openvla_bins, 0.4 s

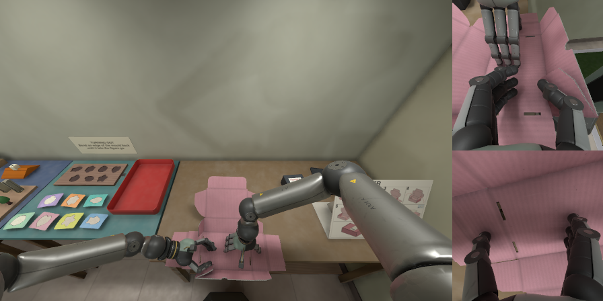R 74 442 684, 0 73 68, -99 -12 12, 126, tips 0 -75 145, 23 74 147, 0 74 147, -23 74 146. L -72 450 643, 82 41 39, -8 76 -65, 33, tips 0 26 145, 23 -25 147, 0 -24 147, -23 -25 147. Base. Head 0 41. Camera 802, 0 -75 -66

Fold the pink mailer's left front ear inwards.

128 128 128 128 128 128 236 128 128 128 128 128 128 128 128 128 128 128 128 91 115 131 141 70 80 69 128 128 128 128 128 128 128 128 128 128 128 128 128 128 128 128 128
